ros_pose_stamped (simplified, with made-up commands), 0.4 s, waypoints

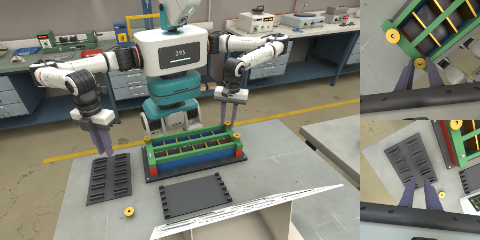R 408 -410 982, 1 0 -100, 68 73 1, 23. L 403 106 922, 0 0 -100, -69 -72 0, 30. Base. Camera 976 -356 1464, -75 31 -59, 41 91 -4
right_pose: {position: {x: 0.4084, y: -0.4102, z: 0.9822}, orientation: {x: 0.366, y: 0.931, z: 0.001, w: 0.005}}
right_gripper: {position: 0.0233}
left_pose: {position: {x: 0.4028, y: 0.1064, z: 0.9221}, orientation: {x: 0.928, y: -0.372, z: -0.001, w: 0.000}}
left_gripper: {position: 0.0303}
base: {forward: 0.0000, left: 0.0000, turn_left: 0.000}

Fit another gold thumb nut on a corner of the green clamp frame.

right_pose: {position: {x: 0.4492, y: -0.4054, z: 0.9677}, orientation: {x: 0.419, y: 0.908, z: 0.001, w: 0.004}}
right_gripper: {position: 0.0503}
left_pose: {position: {x: 0.4027, y: 0.1064, z: 0.9211}, orientation: {x: 0.928, y: -0.372, z: -0.001, w: 0.000}}
left_gripper: {position: 0.0503}
